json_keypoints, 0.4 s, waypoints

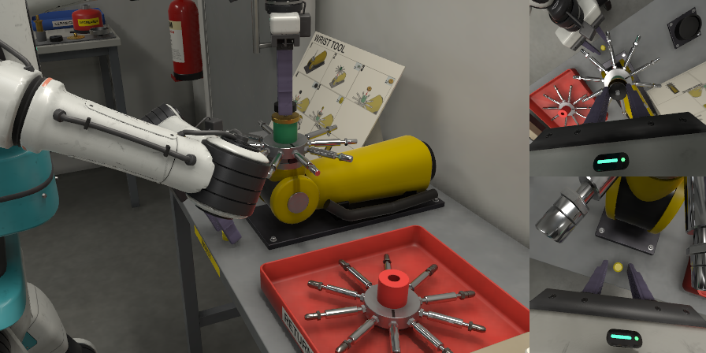R 421 -8 21, 41 6 -91, 14 -99 0, 46. L 549 -12 255, 0 0 -100, 41 91 0, 39. Camera 117 -881 581, 37 82 -44, 91 -42 -3
{"right": {"points": [372.7, -14.8, 130.1, 416.8, 24.8, 20.7, 425.9, -40.6, 20.6]}, "left": {"points": [548.8, -12.0, 374.6, 560.8, 15.0, 254.6, 536.2, -39.1, 254.6]}}

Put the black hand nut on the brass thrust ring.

{"right": {"points": [372.8, -14.7, 129.9, 420.1, 2.1, 20.4, 422.8, -17.7, 20.4]}, "left": {"points": [548.9, -11.9, 374.6, 563.1, 20.1, 254.6, 534.0, -44.0, 254.6]}}
